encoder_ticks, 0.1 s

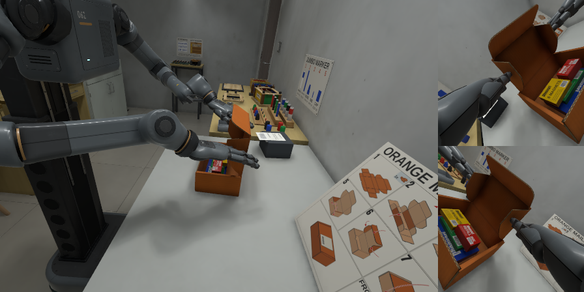R joints -5 54 -25 120 21 -39 31, 534 -243 906, 25 8 -96, 92 30 27, 27, tips 60 103 74, 33 141 99, 6 153 101, -22 144 97. L joints 23 46 -55 113 6 -47 52, 557 64 902, 23 -11 -97, -88 40 -26, 27, tips 60 -103 74, 33 -139 101, 6 -153 101, -22 -141 101. Torso joints 717. Base. Camera 518 -720 1249, 2 88 -47, 100 2 8
1996,2665,1769,3419,2283,1610,2404,27,60,103,74,33,141,99,6,153,101,-22,144,97,2307,2567,1427,3333,2113,1514,2642,27,60,-103,74,33,-139,101,6,-153,101,-22,-141,101,717,0,0,2048

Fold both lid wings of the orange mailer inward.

1998,2665,1768,3418,2283,1607,2404,27,59,103,74,33,143,96,6,153,101,-22,144,97,2240,2487,1510,3331,2119,1484,2527,27,60,-102,73,34,-143,97,6,-153,101,-22,-144,97,716,0,0,2048
